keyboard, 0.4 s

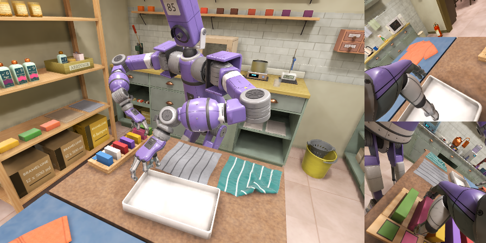R -220 581 975, 0 100 1, 88 0 -47, 74, tips 15 4 125, 23 93 125, 6 93 125, -10 43 56. L -114 513 576, 0 100 0, 72 0 69, 92, tips 15 7 125, 24 -101 125, 7 -100 125, -10 -40 66. Base. Camera 1449, 2 46 89, 100 -4 0

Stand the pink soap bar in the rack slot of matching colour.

R> f6 x15 thumb -1 -1 1
